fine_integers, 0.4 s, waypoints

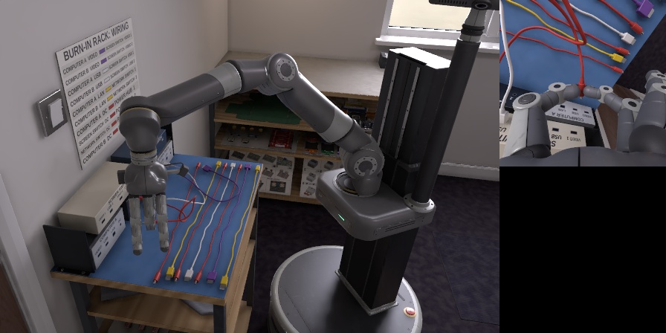R 721 34 93, 3 10 -99, 18 98 10, 4, tips 0 -16 158, 30 113 166, 0 11 160, -30 113 167. Base. Camera 811 856 756, -34 -78 -52, -92 38 3
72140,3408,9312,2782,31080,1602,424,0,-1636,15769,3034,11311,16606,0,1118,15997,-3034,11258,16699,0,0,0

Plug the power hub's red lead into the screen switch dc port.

73742,6411,11633,-3112,30823,1632,0,0,-931,15375,3034,10886,16889,0,116,15509,-3034,11413,16497,-32,0,7
